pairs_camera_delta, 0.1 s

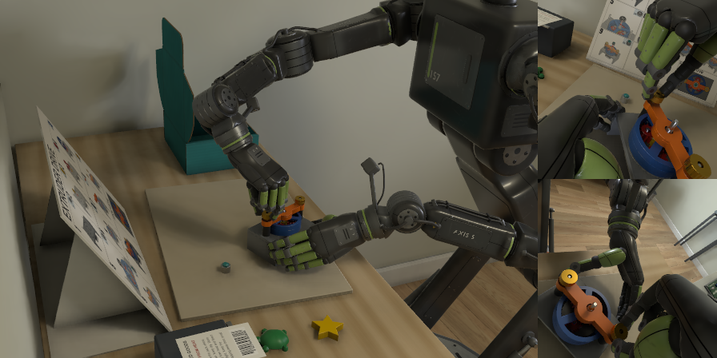R -4 61 1184, -3 88 47, 87 26 -42, 6, tips 15 32 125, 15 62 126, 6 43 74, -10 40 66, -21 39 60. L 50 113 1227, -64 17 74, 68 -32 66, 96, tips 16 15 121, 22 -111 120, 6 -111 124, -11 -103 123, -28 -104 103. Base. Camera 1529, 5 -88 -48

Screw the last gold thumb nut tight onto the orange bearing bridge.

R: position x=+0 y=+0 z=+0 rotation rx=+0.0 ry=+1.3 rz=+0.7 grip=-6 thumb thumb_x=+1 thumb_y=+11 thumb_z=-4 index index_x=+2 index_y=-11 index_z=-4 middle middle_x=+0 middle_y=+0 middle_z=-3 ring ring_x=+0 ring_y=+0 ring_z=-3 little little_x=+1 little_y=+0 little_z=-3 | L: position x=+0 y=+1 z=-1 rotation rx=+0.2 ry=+0.0 rz=-0.2 thumb thumb_x=-2 thumb_y=-11 thumb_z=+2 index index_x=-3 index_y=+14 index_z=+4 middle middle_x=+0 middle_y=+11 middle_z=+2 ring ring_x=+1 ring_y=+0 ring_z=+0 | base forward=+0 left=+0 turn_left=+0.0
